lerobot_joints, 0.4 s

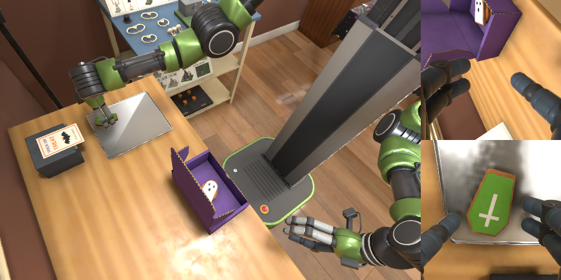R joints 12 38 44 -40 -71 -100, 668 -418 811, -1 0 -100, -13 99 0, 60, tips 0 -39 146, 12 38 147, -12 38 147. L joints 26 -16 126 16 -103 -80, 416 221 927, 48 -68 -56, -24 51 -83, 40, tips 0 29 146, 12 -28 147, -12 -28 147. Torso joints 657. Base. Camera 680 145 1486, -36 -37 -86, -82 56 11
{"right_j1.pos": 12.4, "right_j2.pos": 37.6, "right_j3.pos": 43.7, "right_j4.pos": -39.8, "right_j5.pos": -70.8, "right_j6.pos": -100.0, "right_grip.pos": 48, "right_thumb_x.pos": 0.0, "right_thumb_y.pos": -39.2, "right_thumb_z.pos": 145.7, "right_index_x.pos": 11.5, "right_index_y.pos": 38.2, "right_index_z.pos": 146.6, "right_middle_x.pos": -11.5, "right_middle_y.pos": 38.3, "right_middle_z.pos": 146.7, "left_j1.pos": 25.6, "left_j2.pos": -15.5, "left_j3.pos": 125.6, "left_j4.pos": 16.0, "left_j5.pos": -103.1, "left_j6.pos": -79.8, "left_grip.pos": 32, "left_thumb_x.pos": 0.0, "left_thumb_y.pos": 28.9, "left_thumb_z.pos": 145.7, "left_index_x.pos": 11.5, "left_index_y.pos": -28.3, "left_index_z.pos": 147.1, "left_middle_x.pos": -11.5, "left_middle_y.pos": -28.1, "left_middle_z.pos": 146.7, "t1.pos": 657.2, "forward.pos": 0.0, "left.pos": 0.0, "turn_left.pos": 0.0}

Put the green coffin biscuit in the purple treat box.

{"right_j1.pos": 12.5, "right_j2.pos": 38.6, "right_j3.pos": 39.6, "right_j4.pos": -40.4, "right_j5.pos": -67.9, "right_j6.pos": -98.4, "right_grip.pos": 48, "right_thumb_x.pos": 0.0, "right_thumb_y.pos": -39.5, "right_thumb_z.pos": 145.7, "right_index_x.pos": 11.5, "right_index_y.pos": 38.7, "right_index_z.pos": 146.6, "right_middle_x.pos": -11.5, "right_middle_y.pos": 38.7, "right_middle_z.pos": 146.7, "left_j1.pos": 25.5, "left_j2.pos": -15.5, "left_j3.pos": 125.6, "left_j4.pos": 16.0, "left_j5.pos": -103.1, "left_j6.pos": -79.7, "left_grip.pos": 32, "left_thumb_x.pos": 0.0, "left_thumb_y.pos": 28.3, "left_thumb_z.pos": 146.0, "left_index_x.pos": 11.5, "left_index_y.pos": -28.4, "left_index_z.pos": 147.0, "left_middle_x.pos": -11.5, "left_middle_y.pos": -28.2, "left_middle_z.pos": 146.6, "t1.pos": 657.1, "forward.pos": 0.0, "left.pos": 0.0, "turn_left.pos": 0.0}
